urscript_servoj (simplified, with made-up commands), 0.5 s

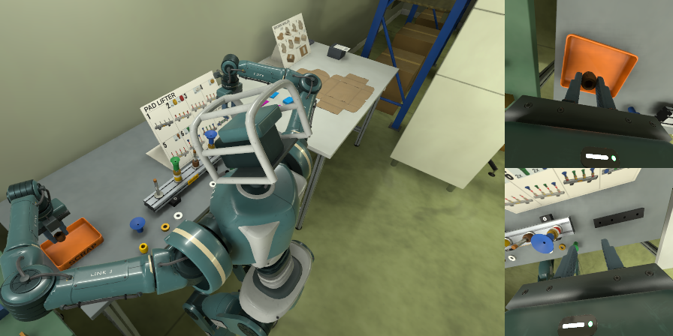R joints -33 116 49 101 -66 97 -150, 407 -369 1042, 0 0 -100, 0 -100 0, 46. L joints 105 56 -107 84 -81 87 -152, 510 356 907, 0 -1 -100, 2 -100 1, 26. Torso joints 309. Base. Camera -217 431 1734, 37 -60 -71, -81 -58 7
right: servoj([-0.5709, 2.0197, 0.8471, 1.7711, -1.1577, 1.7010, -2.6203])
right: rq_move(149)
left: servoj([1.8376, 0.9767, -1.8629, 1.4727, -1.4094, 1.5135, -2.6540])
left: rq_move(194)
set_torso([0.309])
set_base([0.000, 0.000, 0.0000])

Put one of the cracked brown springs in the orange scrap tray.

left: servoj([1.8215, 0.9826, -1.8653, 1.4473, -1.4174, 1.5007, -2.6765])
left: rq_move(254)
set_base([0.000, 0.000, -0.0001])
